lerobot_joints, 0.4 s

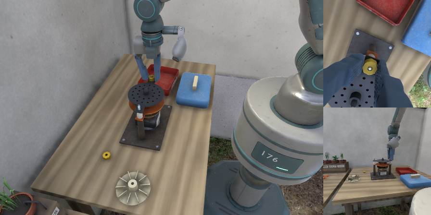R joints 71 24 108 0 50 -97, 188 -473 169, -2 4 -100, -43 90 4, 24. Torso joints 163. Base. Camera 711 -124 620, -61 -38 -69, -52 85 0
{"j1.pos": 71.5, "j2.pos": 24.4, "j3.pos": 108.1, "j4.pos": -0.2, "j5.pos": 50.0, "j6.pos": -97.1, "grip.pos": 27, "t1.pos": 162.9, "forward.pos": 0.0, "left.pos": 0.0, "turn_left.pos": 0.0}

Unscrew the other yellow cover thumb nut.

{"j1.pos": 71.5, "j2.pos": 24.6, "j3.pos": 107.7, "j4.pos": -2.7, "j5.pos": 49.2, "j6.pos": -148.4, "grip.pos": 0, "t1.pos": 162.9, "forward.pos": 0.0, "left.pos": -0.1, "turn_left.pos": 0.0}
